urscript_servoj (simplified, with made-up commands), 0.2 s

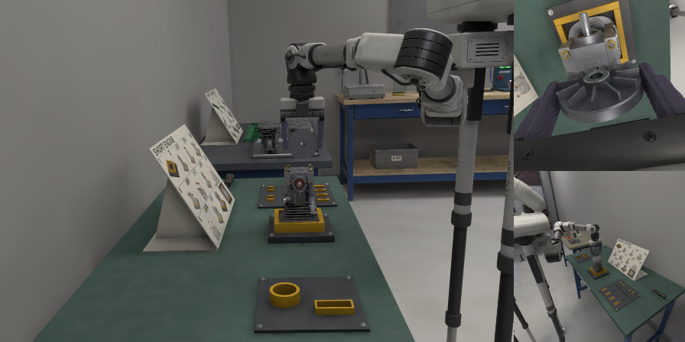R joints -70 109 76 126 67 89 -147, 604 13 1060, 1 0 -100, -100 3 -1, 79. Torso joints 667. Base. Camera 666 1247 1290, 5 -97 -23, -100 -4 -4
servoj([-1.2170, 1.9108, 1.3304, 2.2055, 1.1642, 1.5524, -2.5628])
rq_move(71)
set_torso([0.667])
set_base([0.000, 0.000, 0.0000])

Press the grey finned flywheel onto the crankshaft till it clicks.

servoj([-1.0526, 1.9283, 1.3578, 2.1940, 1.1660, 1.5250, -2.7029])
rq_move(95)
